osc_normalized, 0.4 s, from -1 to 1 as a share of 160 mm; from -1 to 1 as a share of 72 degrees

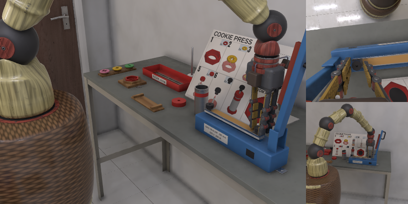R 607 -335 928, 0 0 -100, 0 100 0, 33. Base. Camera -62 -942 1385, 43 81 -40, 87 -49 -3

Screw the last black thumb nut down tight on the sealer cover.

[0.000, 0.001, 0.000, -0.002, -0.001, 0.609, 0.50, 0.000, 0.000, 0.000]
